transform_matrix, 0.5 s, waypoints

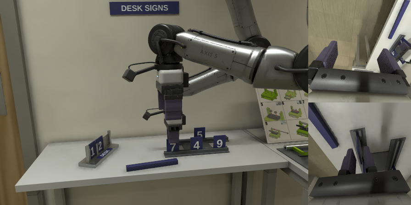R 212 -221 69, 0 -1 -100, 0 -100 1, 22. L 277 59 260, 0 0 -100, 0 -100 0, 94. Base. Camera 388 650 413, -12 -97 -22, -99 13 -3
right matrix: 1.000 -0.001 -0.001 0.212 -0.001 -1.000 -0.006 -0.221 -0.001 0.006 -1.000 0.069; gripper: 0.022
left matrix: 1.000 0.000 0.000 0.277 0.000 -1.000 0.000 0.059 0.000 0.000 -1.000 0.260; gripper: 0.094
base: 0.000 0.000 0.000

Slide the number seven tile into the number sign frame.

right matrix: 1.000 -0.001 -0.001 0.212 -0.001 -1.000 -0.006 -0.221 -0.001 0.006 -1.000 0.067; gripper: 0.000
